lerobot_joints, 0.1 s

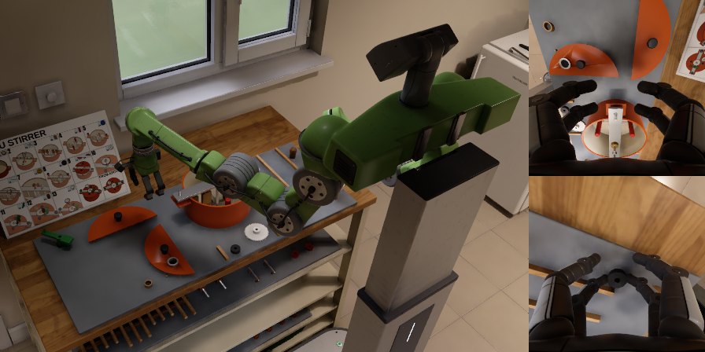R joints 2 -28 85 36 142 115 -63, 471 -213 32, 0 0 -100, -92 -39 0, 44, tips 18 -30 147, 18 30 146, -18 20 148, -18 -20 147. L joints 28 23 70 14 129 136 -78, 556 445 202, 0 0 -100, 100 1 0, 51, tips 18 34 133, 18 -34 133, -18 -35 134, -18 34 133. Torso joints 742. Base. Camera -634 932 1367, 60 -47 -65, -57 -82 7
{"right_j1.pos": 2.4, "right_j2.pos": -27.8, "right_j3.pos": 85.2, "right_j4.pos": 36.4, "right_j5.pos": 142.0, "right_j6.pos": 115.0, "right_j7.pos": -63.5, "right_grip.pos": 35, "right_thumb_x.pos": 18.4, "right_thumb_y.pos": -30.1, "right_thumb_z.pos": 146.7, "right_index_x.pos": 18.4, "right_index_y.pos": 30.2, "right_index_z.pos": 146.5, "right_middle_x.pos": -18.4, "right_middle_y.pos": 20.4, "right_middle_z.pos": 148.2, "right_ring_x.pos": -18.4, "right_ring_y.pos": -20.1, "right_ring_z.pos": 147.2, "left_j1.pos": 27.5, "left_j2.pos": 23.0, "left_j3.pos": 70.2, "left_j4.pos": 13.9, "left_j5.pos": 128.8, "left_j6.pos": 136.2, "left_j7.pos": -78.3, "left_grip.pos": 41, "left_thumb_x.pos": 18.5, "left_thumb_y.pos": 33.8, "left_thumb_z.pos": 133.2, "left_index_x.pos": 18.4, "left_index_y.pos": -33.7, "left_index_z.pos": 133.1, "left_middle_x.pos": -18.4, "left_middle_y.pos": -34.5, "left_middle_z.pos": 133.6, "left_ring_x.pos": -18.4, "left_ring_y.pos": 33.8, "left_ring_z.pos": 133.1, "t1.pos": 742.3, "forward.pos": 0.0, "left.pos": 0.0, "turn_left.pos": 0.0}

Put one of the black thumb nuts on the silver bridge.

{"right_j1.pos": 2.4, "right_j2.pos": -27.8, "right_j3.pos": 85.1, "right_j4.pos": 36.4, "right_j5.pos": 142.0, "right_j6.pos": 114.9, "right_j7.pos": -63.4, "right_grip.pos": 35, "right_thumb_x.pos": 18.4, "right_thumb_y.pos": -30.1, "right_thumb_z.pos": 146.6, "right_index_x.pos": 18.4, "right_index_y.pos": 30.2, "right_index_z.pos": 146.4, "right_middle_x.pos": -18.4, "right_middle_y.pos": 3.7, "right_middle_z.pos": 142.1, "right_ring_x.pos": -18.4, "right_ring_y.pos": -3.3, "right_ring_z.pos": 141.3, "left_j1.pos": 27.5, "left_j2.pos": 23.0, "left_j3.pos": 70.2, "left_j4.pos": 13.9, "left_j5.pos": 128.8, "left_j6.pos": 136.2, "left_j7.pos": -78.3, "left_grip.pos": 41, "left_thumb_x.pos": 18.9, "left_thumb_y.pos": 34.0, "left_thumb_z.pos": 133.9, "left_index_x.pos": 18.4, "left_index_y.pos": -34.5, "left_index_z.pos": 133.4, "left_middle_x.pos": -18.4, "left_middle_y.pos": -35.2, "left_middle_z.pos": 133.6, "left_ring_x.pos": -18.4, "left_ring_y.pos": 33.8, "left_ring_z.pos": 133.1, "t1.pos": 742.3, "forward.pos": 0.0, "left.pos": -0.1, "turn_left.pos": 0.0}
